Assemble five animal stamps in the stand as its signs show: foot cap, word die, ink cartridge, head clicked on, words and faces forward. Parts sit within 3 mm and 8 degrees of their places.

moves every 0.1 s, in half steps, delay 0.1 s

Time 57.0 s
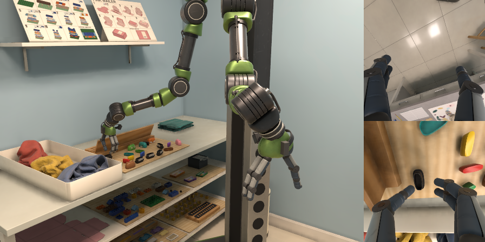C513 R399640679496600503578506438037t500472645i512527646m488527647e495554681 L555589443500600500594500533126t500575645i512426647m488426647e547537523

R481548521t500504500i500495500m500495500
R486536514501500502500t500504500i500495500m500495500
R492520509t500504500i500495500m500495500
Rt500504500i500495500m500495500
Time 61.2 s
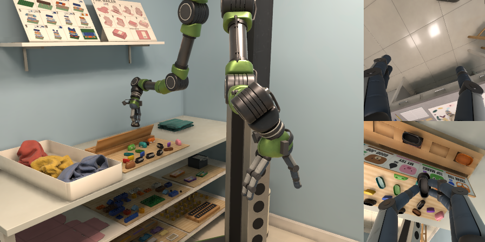C513 R426617752499600497540503592016t500482645i512515646m488515647e493551708 L554589444500600500594500533126t500575645i512426647m488426647e547537523

R494516573505628506500
R494522573505628506500
R494528570505628506500
R497532571502626506500
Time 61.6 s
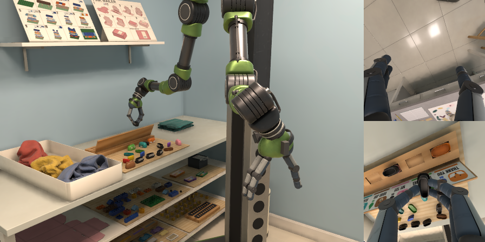C513 R425620764497600501590503544016t500482645i512515646m488515647e498553705 L555589443500600500594500534126t500575645i512426647m488426647e547537523

R499536569501626507500
R500540568500626506500
R500540565500618506500
R501540562500600506500
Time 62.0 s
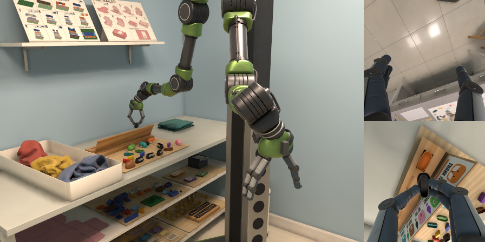C513 R425626775496600502597504475016t500482645i512515646m488515647e498553705 L554589443500600500594500533126t500575645i512426647m488426647e547537523

R500534552501572504500
R501526538
R502516524501518502500
R503510513
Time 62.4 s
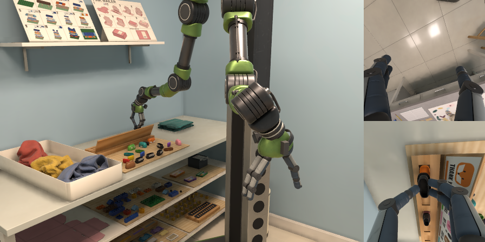C513 R425631783495600503580506441016t500482645i512515646m488515647e495552708 L554589443500600500594500533126t500575645i512426647m488426647e547537523

hold
hold
hold
hold
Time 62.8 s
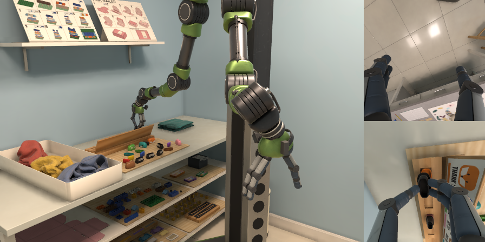C513 R425632784495600504579507439016t500482645i512515646m488515647e495551708 L554589443500600500594500534126t500575645i512426647m488426647e547537523

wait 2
R504516499
R507532496503498500500
R507540496
R506538498
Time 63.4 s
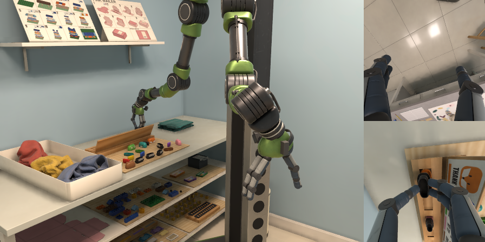C513 R426636783495600505580507440016t500482645i512515646m488515647e495551708 L554589443500600500594500533126t500575645i512426647m488426647e547537523

R503532500
R503524500
R503516500
R503510500
